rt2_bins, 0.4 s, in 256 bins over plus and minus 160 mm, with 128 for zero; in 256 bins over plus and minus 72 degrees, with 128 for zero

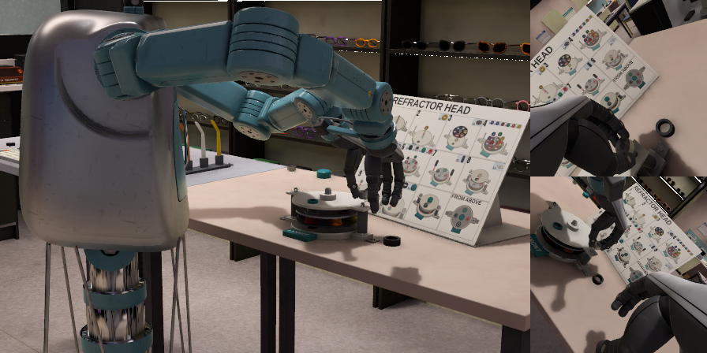R 499 -199 991, 0 1 -100, 64 77 0, 46, tips 15 16 124, 24 77 126, 7 77 125. L 512 10 962, 0 -1 -100, -94 -34 0, 17, tips 16 -31 124, 24 -64 125, 7 -63 125. Base. Camera 123 -1590 1340, 11 97 -21, 99 -12 0

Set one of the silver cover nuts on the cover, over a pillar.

0 128 128 128 128 128 128 134 128 128 128 128 128 128 128 128 128 127 128 119 129 128 128 249 128 128 128 128 128 128 128 128 128 128 128 128
